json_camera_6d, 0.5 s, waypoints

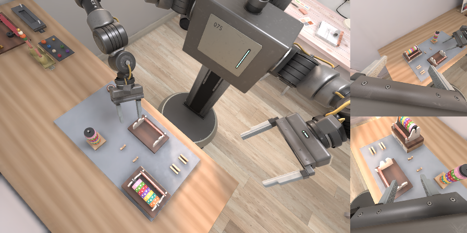R -173 3 683, 4 91 42, -85 25 -46, 61. L 190 95 411, -82 45 35, -16 -77 62, 110. Camera 1566, 18 -41 -89
{"right": {"position": [-0.173, 0.003, 0.683], "rotation": [0.523, 0.340, -0.781, -0.851, 0.250, -0.461], "gripper": 0.061}, "left": {"position": [0.190, 0.095, 0.411], "rotation": [-0.546, -0.455, -0.703, -0.155, -0.770, 0.619], "gripper": 0.110}}

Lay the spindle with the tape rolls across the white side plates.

{"right": {"position": [-0.288, 0.013, 0.672], "rotation": [0.196, 0.088, -0.977, -0.974, -0.099, -0.205], "gripper": 0.061}, "left": {"position": [0.191, 0.095, 0.411], "rotation": [-0.545, -0.455, -0.704, -0.156, -0.770, 0.619], "gripper": 0.110}}
